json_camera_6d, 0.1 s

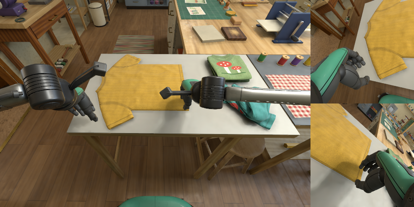R 111 -7 543, 0 54 84, -1 -84 54, 32, tips 15 23 124, 21 70 125, 4 71 125, -12 72 122, -27 73 109. L -203 32 464, 19 65 74, 55 55 -63, 32, tips 15 -23 124, 21 -70 125, 4 -71 125, -12 -71 122, -28 -73 109. Base. Head 0 46. Camera 1323, 0 -63 -78
{"right": {"position": [0.111, -0.007, 0.543], "rotation": [-1.000, 0.003, -0.008, -0.007, -0.843, 0.538], "gripper": 0.032, "thumb": [0.015, 0.023, 0.124], "index": [0.021, 0.070, 0.125], "middle": [0.004, 0.071, 0.125], "ring": [-0.012, 0.072, 0.122], "little": [-0.027, 0.073, 0.109]}, "left": {"position": [-0.203, 0.032, 0.464], "rotation": [0.814, -0.524, 0.251, 0.549, 0.553, -0.626], "gripper": 0.032, "thumb": [0.015, -0.023, 0.124], "index": [0.021, -0.070, 0.125], "middle": [0.004, -0.071, 0.125], "ring": [-0.012, -0.071, 0.122], "little": [-0.028, -0.073, 0.109]}, "base": [0.000, 0.000, 0.000], "head": [-0.001, 0.801]}

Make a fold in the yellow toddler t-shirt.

{"right": {"position": [0.111, -0.008, 0.543], "rotation": [-1.000, 0.003, -0.008, -0.007, -0.843, 0.537], "gripper": 0.032, "thumb": [0.015, 0.022, 0.124], "index": [0.021, 0.070, 0.125], "middle": [0.004, 0.071, 0.125], "ring": [-0.012, 0.072, 0.122], "little": [-0.027, 0.073, 0.109]}, "left": {"position": [-0.177, 0.032, 0.462], "rotation": [0.833, -0.493, 0.251, 0.532, 0.587, -0.611], "gripper": 0.032, "thumb": [0.015, -0.022, 0.124], "index": [0.021, -0.070, 0.125], "middle": [0.004, -0.071, 0.125], "ring": [-0.012, -0.072, 0.122], "little": [-0.027, -0.073, 0.109]}, "base": [0.000, 0.000, 0.000], "head": [-0.001, 0.801]}
